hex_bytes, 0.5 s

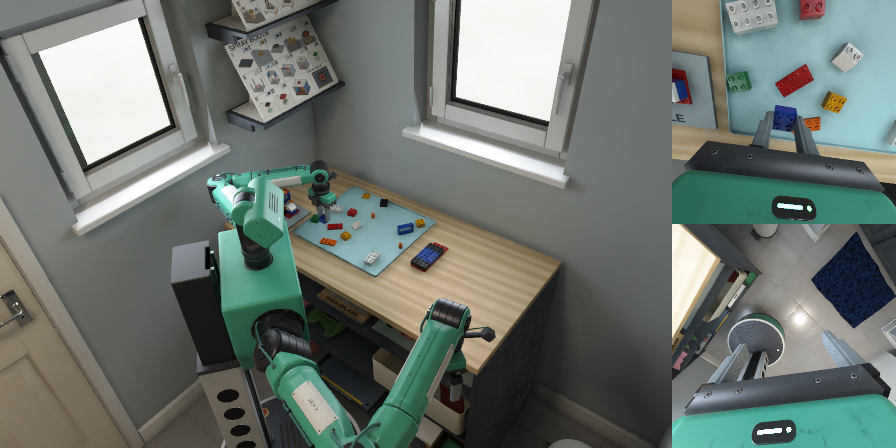R 171 1103 779, 0 100 0, 20 0 -98, 110. L -157 1290 1687, -1 100 0, 73 1 -68, 30. Base. Camera 1374, -5 62 78, 100 8 0

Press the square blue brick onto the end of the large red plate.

800800800800800800000A73D3C7F4800800800D7B800800800
